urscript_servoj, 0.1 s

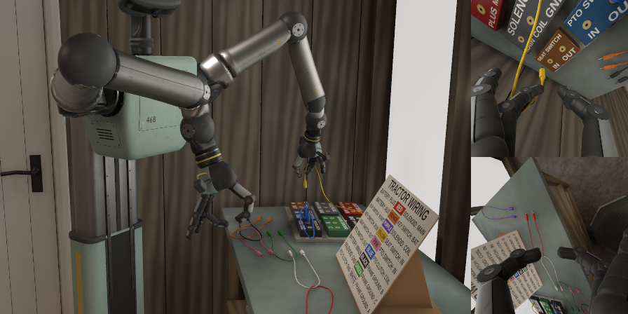R joints 107 40 -109 136 -71 -18 -14, 457 -131 236, 36 10 -93, -88 -28 -38, 22, tips 0 -21 129, 23 103 129, 0 19 130, -23 102 129. L joints -43 144 -48 107 -11 17 -170, 216 694 177, -30 26 -92, -38 -92 -14, 20, tips 0 21 145, 23 -78 145, 0 -16 146, -23 -31 147. Torso joints 857. Base. Camera 1089 -1051 606, -55 81 -19, 82 57 1
servoj([1.8753, 0.6975, -1.8939, 2.3650, -1.2380, -0.3063, -0.2457]) # right
rq_move(211) # right
set_thumb([0.000, -0.021, 0.129]) # right
set_index([0.023, 0.103, 0.129]) # right
set_middle([0.000, 0.019, 0.130]) # right
set_ring([-0.023, 0.102, 0.129]) # right
servoj([-0.7462, 2.5206, -0.8385, 1.8742, -0.1930, 0.2996, -2.9696]) # left
rq_move(215) # left
set_thumb([0.000, 0.021, 0.145]) # left
set_index([0.023, -0.078, 0.145]) # left
set_middle([0.000, -0.016, 0.146]) # left
set_ring([-0.023, -0.031, 0.147]) # left
set_torso([0.857])
set_base([0.000, 0.000, 0.0000])

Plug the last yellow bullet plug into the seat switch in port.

set_index([0.023, 0.102, 0.129]) # right
servoj([-0.7462, 2.5210, -0.8378, 1.8755, -0.1933, 0.2985, -2.9691]) # left
rq_move(214) # left
set_base([0.000, 0.000, 0.0003])
